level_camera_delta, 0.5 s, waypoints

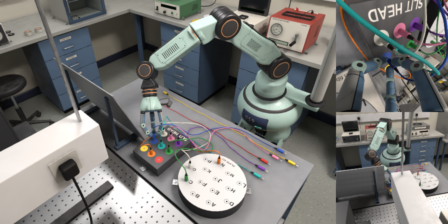R -86 687 711, 6 79 -62, 5 -62 -78, 13, tips 0 -22 147, 11 0 144, -10 1 143. Base. Camera 766, -3 63 78, 100 4 0

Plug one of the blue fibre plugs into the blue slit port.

R500508499500500500487t500499500i484499492m515499492 B500500500
